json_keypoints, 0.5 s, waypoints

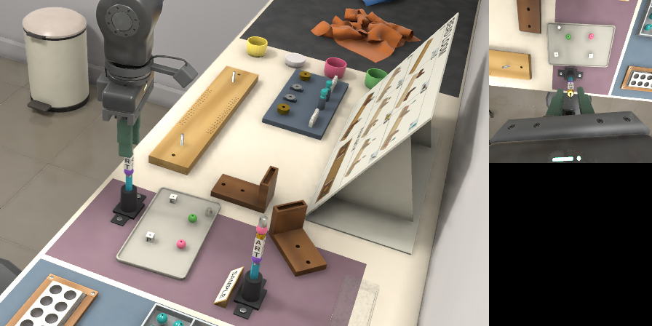R 523 -9 961, 0 0 -100, 11 -99 0, 26. Camera 849 -772 1571, -14 78 -61, 96 26 11
{"arm": {"points": [523.0, -9.1, 1081.2, 520.2, 13.6, 961.1, 525.2, -32.2, 961.2]}}

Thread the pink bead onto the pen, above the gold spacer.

{"arm": {"points": [528.2, -10.4, 1104.9, 525.7, 12.3, 984.8, 531.0, -33.4, 984.9]}}
